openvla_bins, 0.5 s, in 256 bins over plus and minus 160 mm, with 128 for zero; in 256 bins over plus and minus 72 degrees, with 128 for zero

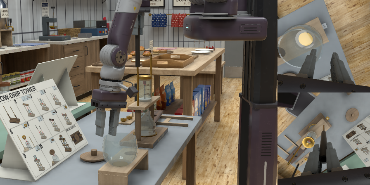R -5 -233 1690, 1 98 18, -73 13 -67, 16. L -96 115 1300, -10 99 10, -79 -2 -62, 34. Base. Camera 527, -1 -98 -18

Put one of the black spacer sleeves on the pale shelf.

128 192 139 128 128 128 24 128 128 128 128 128 128 93 128 128 128
